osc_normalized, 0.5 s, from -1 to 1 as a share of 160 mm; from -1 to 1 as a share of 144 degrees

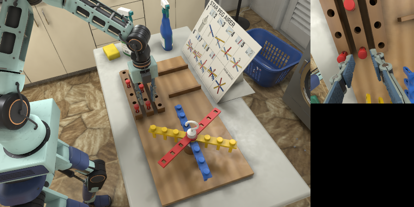R 448 149 116, -1 0 -100, 99 15 -1, 37. Base. Camera 419 -509 843, 6 65 -76, 98 -18 -8

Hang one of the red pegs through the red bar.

[0.002, 0.007, -0.131, -0.001, 0.001, -0.005, 0.47, 0.000, 0.000, 0.000]
